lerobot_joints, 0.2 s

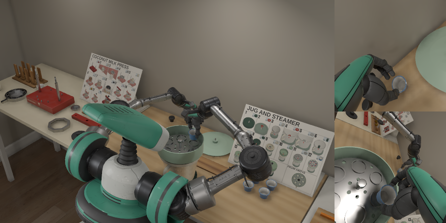R joints 135 43 -100 107 114 -58 5, 478 -20 260, 0 0 -100, 51 86 0, 27, tips 15 17 124, 15 72 125, 6 45 63, -10 42 56, -22 42 51. L joints 107 23 -103 44 93 -49 15, 767 189 84, -1 -1 -100, -99 15 1, 30, tips 15 -24 125, 24 -69 125, 6 -69 125, -10 -40 66, -21 -39 60. Torso joints 177. Base. Camera -666 -752 1234, 67 51 -54, 60 -80 -2
{"right_j1.pos": 135.2, "right_j2.pos": 42.6, "right_j3.pos": -99.8, "right_j4.pos": 107.1, "right_j5.pos": 114.0, "right_j6.pos": -58.4, "right_j7.pos": 4.9, "right_grip.pos": 28, "right_thumb_x.pos": 14.8, "right_thumb_y.pos": 16.6, "right_thumb_z.pos": 124.4, "right_index_x.pos": 15.1, "right_index_y.pos": 72.5, "right_index_z.pos": 125.3, "right_middle_x.pos": 6.1, "right_middle_y.pos": 44.7, "right_middle_z.pos": 62.7, "right_ring_x.pos": -10.4, "right_ring_y.pos": 42.2, "right_ring_z.pos": 55.8, "right_little_x.pos": -22.1, "right_little_y.pos": 41.7, "right_little_z.pos": 50.5, "left_j1.pos": 106.6, "left_j2.pos": 22.5, "left_j3.pos": -103.4, "left_j4.pos": 43.5, "left_j5.pos": 93.0, "left_j6.pos": -49.4, "left_j7.pos": 15.2, "left_grip.pos": 31, "left_thumb_x.pos": 15.0, "left_thumb_y.pos": -24.4, "left_thumb_z.pos": 124.6, "left_index_x.pos": 23.8, "left_index_y.pos": -69.2, "left_index_z.pos": 125.3, "left_middle_x.pos": 6.2, "left_middle_y.pos": -69.1, "left_middle_z.pos": 125.0, "left_ring_x.pos": -9.7, "left_ring_y.pos": -40.4, "left_ring_z.pos": 65.9, "left_little_x.pos": -20.9, "left_little_y.pos": -39.4, "left_little_z.pos": 59.6, "t1.pos": 176.9, "forward.pos": 0.0, "left.pos": 0.0, "turn_left.pos": 0.0}

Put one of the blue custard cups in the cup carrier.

{"right_j1.pos": 135.1, "right_j2.pos": 42.8, "right_j3.pos": -100.3, "right_j4.pos": 107.3, "right_j5.pos": 114.2, "right_j6.pos": -58.0, "right_j7.pos": 4.2, "right_grip.pos": 12, "right_thumb_x.pos": 15.9, "right_thumb_y.pos": 30.5, "right_thumb_z.pos": 122.4, "right_index_x.pos": 16.6, "right_index_y.pos": 59.1, "right_index_z.pos": 122.6, "right_middle_x.pos": 6.1, "right_middle_y.pos": 44.8, "right_middle_z.pos": 62.6, "right_ring_x.pos": -10.6, "right_ring_y.pos": 42.5, "right_ring_z.pos": 55.6, "right_little_x.pos": -21.7, "right_little_y.pos": 41.7, "right_little_z.pos": 50.4, "left_j1.pos": 103.1, "left_j2.pos": 18.7, "left_j3.pos": -101.5, "left_j4.pos": 35.1, "left_j5.pos": 95.2, "left_j6.pos": -47.9, "left_j7.pos": 9.1, "left_grip.pos": 31, "left_thumb_x.pos": 15.1, "left_thumb_y.pos": -24.5, "left_thumb_z.pos": 124.6, "left_index_x.pos": 23.8, "left_index_y.pos": -69.2, "left_index_z.pos": 125.2, "left_middle_x.pos": 6.2, "left_middle_y.pos": -69.2, "left_middle_z.pos": 124.9, "left_ring_x.pos": -9.7, "left_ring_y.pos": -40.4, "left_ring_z.pos": 65.8, "left_little_x.pos": -20.7, "left_little_y.pos": -39.4, "left_little_z.pos": 59.7, "t1.pos": 177.5, "forward.pos": -0.1, "left.pos": 0.1, "turn_left.pos": 0.0}
